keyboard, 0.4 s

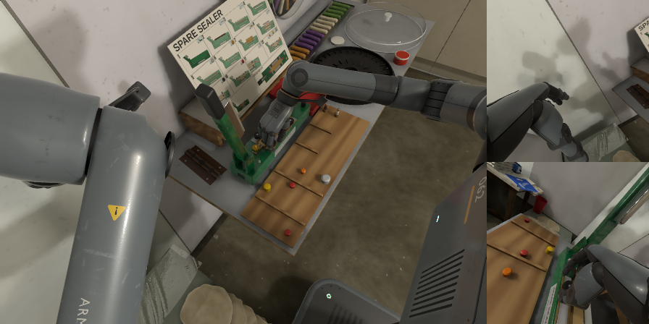R 47 726 554, -3 100 -4, -73 -5 -69, 16, tips 16 23 123, 25 68 125, 6 43 75, -13 40 67. L -243 348 209, 0 100 0, 85 0 -53, 96, tips 17 13 122, 29 -106 123, 6 -107 125, -18 -107 121. Base. Camera 1660, -6 83 56, 100 7 0

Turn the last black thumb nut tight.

R> a10 w10 x1
